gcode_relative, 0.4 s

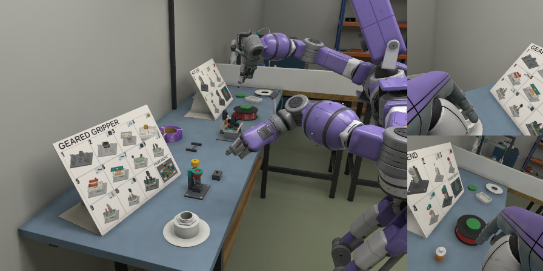R 610 -253 274, 27 0 -96, 0 -100 0, 55, tips 15 -1 124, 15 94 125, 6 44 74, -10 40 66. L 498 372 226, 66 -24 -71, -35 -94 0, 16, tips 14 -25 124, 15 -69 125, 6 -44 74, -10 -40 66. Base. Camera 303 1261 657, 28 -88 -39, -95 -31 0

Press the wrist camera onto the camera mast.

T1 G91 G1 X-5.5 Y0.3 Z8.0
T2 G91 G1 X0.0 Y0.0 Z0.0 A0.0 B0.0 C0.0 S15.8
